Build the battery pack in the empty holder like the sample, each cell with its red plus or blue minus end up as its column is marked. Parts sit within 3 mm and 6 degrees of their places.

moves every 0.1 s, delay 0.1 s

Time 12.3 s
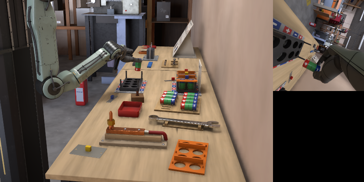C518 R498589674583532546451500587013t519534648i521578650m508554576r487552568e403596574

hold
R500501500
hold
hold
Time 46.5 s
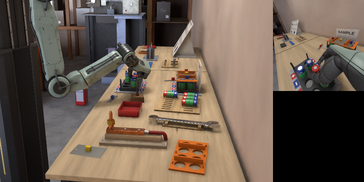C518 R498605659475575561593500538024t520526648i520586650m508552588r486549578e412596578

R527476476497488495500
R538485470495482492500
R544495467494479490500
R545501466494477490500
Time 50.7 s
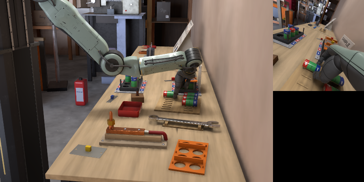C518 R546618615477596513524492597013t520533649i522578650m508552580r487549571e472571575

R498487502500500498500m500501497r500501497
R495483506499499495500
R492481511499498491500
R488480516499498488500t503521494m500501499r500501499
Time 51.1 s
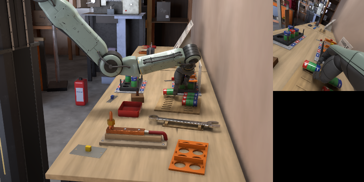C518 R545612616483598512522492597013t519533649i522578650m508553577r487551568e467574577

R485479519499497486500
R484479521499497483500
R482480523499497481500
R479481525499496480500
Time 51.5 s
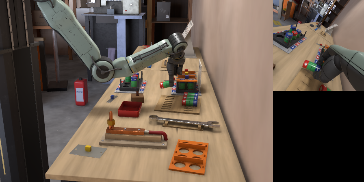C518 R539602626510599509515489598014t519533649i522578650m508554576r486551567e455582581

R476481525498496480500
R471481524498496479500
R467482523499496477500
R461484522499495476500
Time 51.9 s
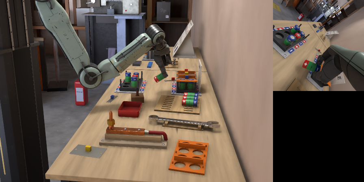C518 R528594637542591507506490599014t519533649i522578650m508554576r486551567e438590584

R456485520498495476500
R453487517498496477500
R452489515499496478500
R452492513499496479500
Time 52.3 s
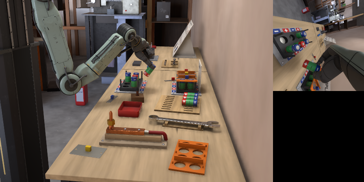C518 R510587646570571507496493600014t520533649i522578650m508554576r486551567e412596579

R453494511499496481500t504521494i502479494
R455497510499496482500
R460500509499497483500
R469503507499497487500
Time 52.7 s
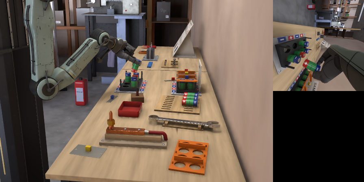C518 R493585650585551509491497600014t521533649i521578650m508554576r486551567e392595563

R478505505500498490500
R486508504500499494500
R492510502500499497500
R497508501500499499500
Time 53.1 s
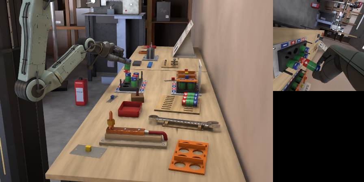C518 R484587653591539511488500599014t522533649i520578650m508554576r486551567e388593554

R499506500t500521494
R500504500
hold
R500501500
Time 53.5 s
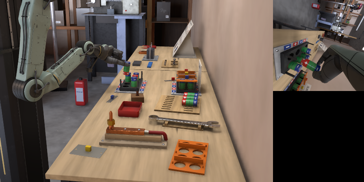C518 R484589653591539511488500599014t521533649i520578651m508554576r486551567e387593553

hold
hold
hold
R499509500498500499500
R498520500497499499500
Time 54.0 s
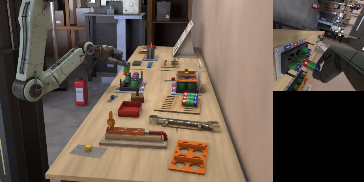C518 R484591653592539511488501599014t521533649i520578651m508554576r486551567e387593553

R498528500498499499500
R498531500
R499526500499500500500
R499518500
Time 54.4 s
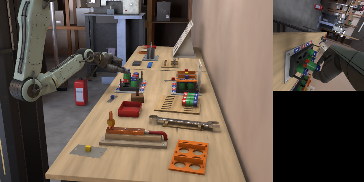C518 R483603653592538511487503599014t521533649i520578651m508554576r486551567e385592550

R499514500
R498512499
R496509499
R494506499
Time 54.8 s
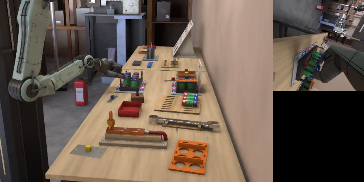C518 R483608653592538510487504599014t521533649i520578651m508554576r486551567e385591548

R496504499
hold
hold
Rt500515496i503483495
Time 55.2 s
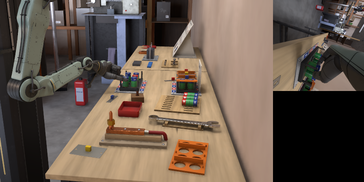C518 R481609653592538511487503599015t520532649i520579651m508554576r486551567e385591548

Rt500505499i501494499
Rt500499500i500501500
hold
Rt500499500
Ri500501500
Rt500497500i499503500
Rt500494499i499508499m500498503r500499504
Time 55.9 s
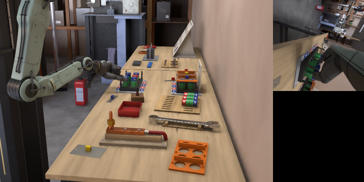C518 R481610653592538510487504599018t520530649i520581651m508554576r486551567e385591547

Rt499494500i499506499m500500505r500499506
Rt500498500i500503499m500500507r500499506
R499499500t499501500m500500507r500499506
R497492500i500499500m500500507r500499506
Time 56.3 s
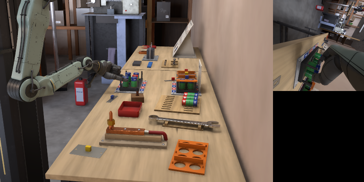C518 R481609653592538510487504599026t520525649i520587650m508553582r487550574e385591547

R496484499502501499500m500500503r500499505
R500473495508505499500m500500503r500499503
R507465492515508499500
R513465491518510498500m500500502
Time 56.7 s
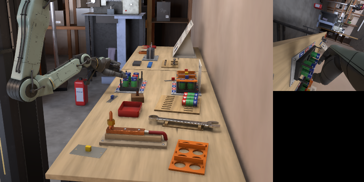C518 R481598651593536509494492599024t519527648i520586650m508553588r487548580e384590545

R516469492519511498500m500500502
R517474493519511498500
R518477493518510498500
R518479493516510498500
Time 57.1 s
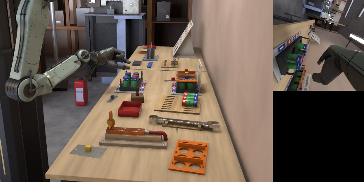C518 R489586647595532504508464593024t519527648i520586650m508553590r487548580e384590547

R517480493516510498500
R518480493517510498500
R519480493518511498500
R521480493519512498500
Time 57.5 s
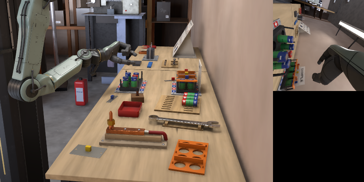C518 R496578644596530498519445581024t519527648i520586650m508553590r487548580e386592551

R523480492520512497500
R524481491522513497500
R525482490524515498500
R527485490526516498500
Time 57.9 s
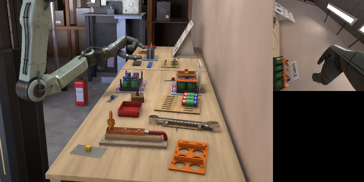C518 R507569639595528488530419550024t519527648i520586650m508553590r487548580e393595560

R529490489528516497500
R530495488528517497500
R530500488528517498500
R529506488529517498500
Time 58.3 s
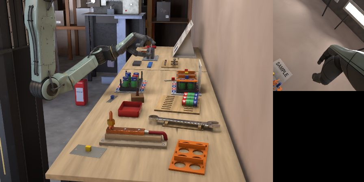C518 R518566633593530478533406510024t519527648i520586650m508553590r487548580e404596575

R529512488529517498500
R529518488529517498500
R529523487528517498500
R528528487528517499500
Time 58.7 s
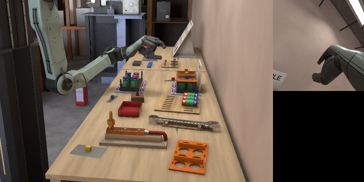C518 R530572627589536471524411461024t519527648i520586650m508553590r487548580e417594590

R527533487528517499500
R526535487528516499500
R526536487527515500500
R526536486527515500500
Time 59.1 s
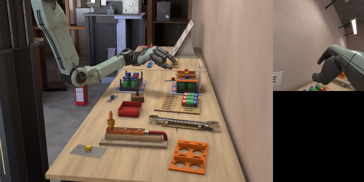C518 R542586621583546468506435424024t519527648i520586650m508553590r487548580e431589601

R525536486527515499500
R523535487525515499500
R521533488523513499500
R517527491518510500500
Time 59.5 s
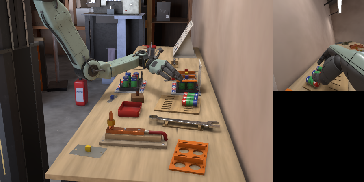C518 R554605614577556470483473405024t519527648i520586650m508553590r487548580e445582607

R511520494512507500500
R506512497507503500500
R502507499
R500503500501500501500
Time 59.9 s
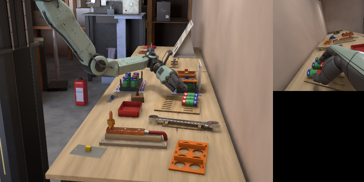C518 R557611613576559472477484404024t519527648i520586650m508553590r487548580e449580608

hold
hold
R500506500
R499512501
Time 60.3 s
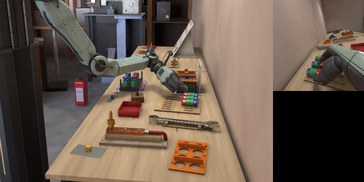C518 R557613613575559472477484404024t519527648i520586650m508553590r487548580e449580608

R499514501
R500512501
R500510500
R500508500
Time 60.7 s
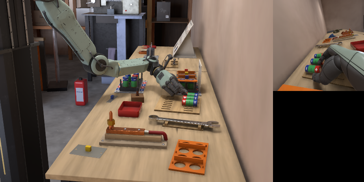C518 R557618613575559472477484404024t519527648i520586650m508553590r487548580e450579609

hold
hold
hold
R500500498t500503500i500497500
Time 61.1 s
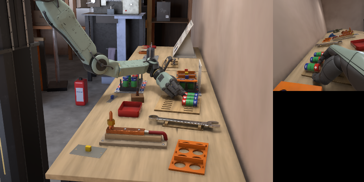C518 R557619613575559472477484404024t519527648i520586650m508553590r487548580e450579609

R499500497t500504500i500496500
Rt500504500i500496500
R500499498t500499500i500496500
Ri500496500
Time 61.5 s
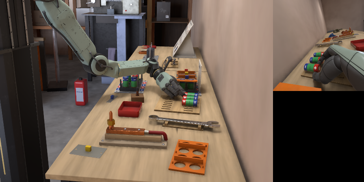C518 R556619612575559472477484404018t519530648i520582650m508553590r487548580e450579608

Ri500496500
Ri500498500
R499499500t501507499i501494498m500500499r500500499
R499495501t501517496i502485495m500500496r500500497
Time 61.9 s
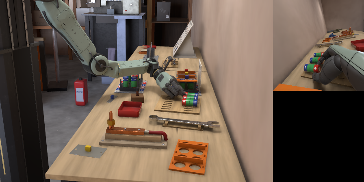C518 R556619612575559472477484404017t519529648i520579650m508553589r487548580e449580608

R497490502499499501500t502526493i504476492r500500496
R492485504497496503500t503527492i504475491m500500496r500500496
R485483505494493505500t504527492m500500496r500500497
R477479508490489508500i504474491m500500496r500500497
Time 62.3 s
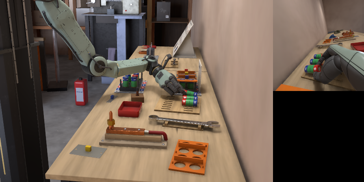C518 R554614614574561473482481404013t519532648i521576649m508553585r487548575e445582606

R471477511488486510500m500500496r500500497
R467477513486485511500m500500496r500501497
R466479514485483511500m500500496r500501497
R464479515485482512500
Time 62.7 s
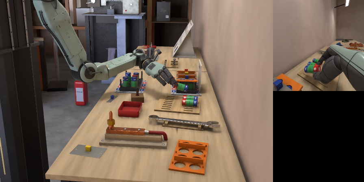C518 R539604620568570477511460409014t519532648i521576650m509553579r487549571e431589601

R463478515484482513500m500501497r500501497
R463479517483481513500
R464481518483480514500
R466482519483480514500r500502499
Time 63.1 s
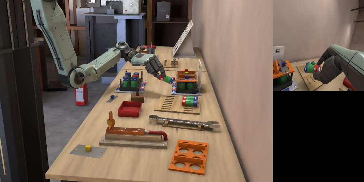C518 R522595628559578478545446429014t519532648i521576650m509554576r487550568e420593595

R467483521483480514500
R469485523483480515500
R471487524482480515500
R472488525482480515500
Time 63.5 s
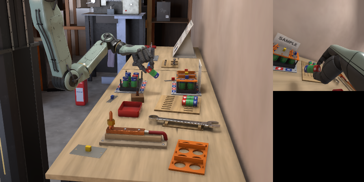C518 R508588637548584473575445462014t519532648i521576650m509554576r487552567e416594594

R474490526483479515500
R476491527483479516500
R478493528482479516500
R479495529482479515500
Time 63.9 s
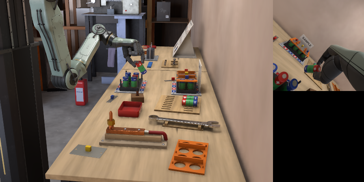C518 R498585647538585465591458497014t519532648i521576650m509554576r487552567e416593599

R480496529483480515500
R481498528484481515500
R482501527485482514500
R485504521487485512500
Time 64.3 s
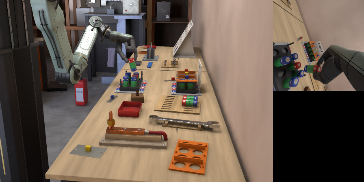C518 R488584661531582452592486536014t519532648i521576650m509554576r487552567e418589609

R489506516490488509500
R493509510494492506500
R496509505498496503500t504527491
R499508501
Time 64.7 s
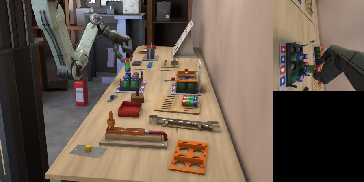C518 R485587666530580447587500549014t519532648i521576650m509554576r487552567e418588612

R500506500500500501500
R500503500
R500501500
hold
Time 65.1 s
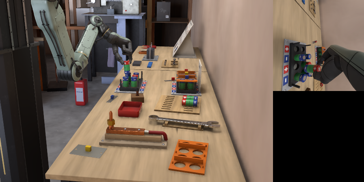C518 R485589666529580447587501549014t520533648i521577650m509554576r487552567e418589611

R500500500
hold
hold
R501509499503500502500
R502520499506499504500
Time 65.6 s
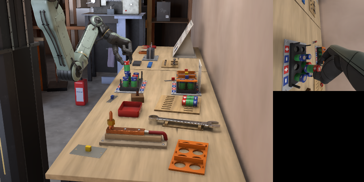C518 R485590666529580448587501549014t520533648i521577650m509554576r487552567e418589610

R502528498505499503500
R501531498503500502500
R500526499
R500518500
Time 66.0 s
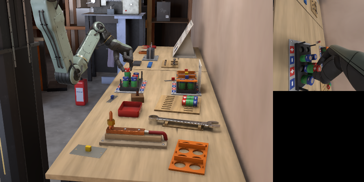C518 R485604665525585453587501549014t520533648i521577650m509554576r487552567e416591604

R499513500
R499511500
R500506500
hold
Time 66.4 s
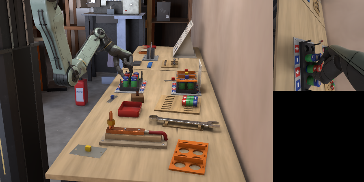C518 R485608665525585453587501549014t520533648i521577650m509554576r487552567e416592602

hold
hold
Rt501514497i502487496
Rt499500500i500499500
Rt500499500i500501500
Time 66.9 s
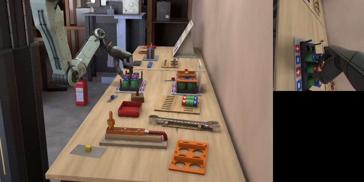C518 R485608665525585453587501549015t520532648i521577650m509554576r487552567e416592602

hold
Rt500500499i500500499
R500500500t500499500i500501500
Rt500496500i499505500m500500501r500500501
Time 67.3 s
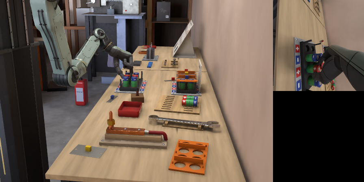C518 R485608665525585453587501549018t520530648i520579650m509554576r487552567e416592602

Rt500495500i499507500m500499506r500498505
Rt500497500i499505500m500498509r500499506
Rm499498509r500499506
R500495500m499500507r500499506
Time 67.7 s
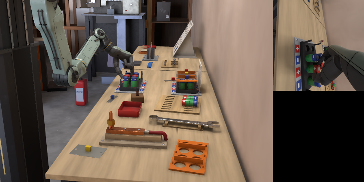C518 R485608665525585453587501549024t520526648i520585650m508552585r487551573e416592602

R501488501501502500500m500500503r500498505
R508479500504508499500t500501501m500501502r500498504
R518472496508515497500m500501502
R527470491511521496500
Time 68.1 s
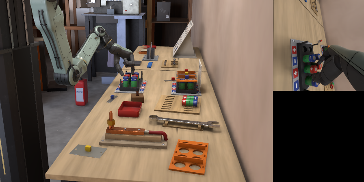C518 R487602665523586455591498542024t520526649i519586650m508552588r487548579e418590606

R532472487513525495500r500500501
R533475485513526494500
R533479483513526493500
R533484482513526493500
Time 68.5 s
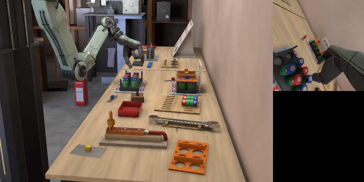C518 R503589659515594468599484499024t520527649i519586650m508553589r487548580e427587612

R534488480513526492500
R534491478512526490500
R533495476511525490500
R532498475511525489500
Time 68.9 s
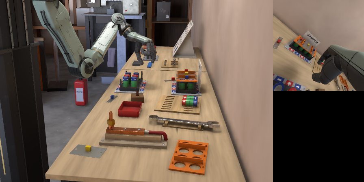C518 R516585651516596479589476462024t520527649i519586650m508553589r487548580e434584613

R532501473511525488500
R531504471511524487500
R530506469511524487500
R529510467510524486500
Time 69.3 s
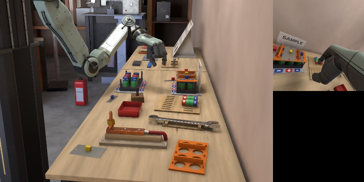C518 R532587637529595488559472424024t520527649i519586650m508553589r487548580e440583611

R528513465509524485500
R526517464509523485500
R524520464508522485500
R522524463507522484500
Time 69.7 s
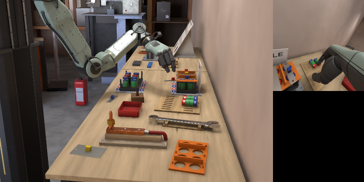C518 R543593623543589488527474407024t520527649i519586650m508553589r487548580e444583606

R520527462507522484500
R518527465506519485500
R516526470505516487500
R512522477504513490500
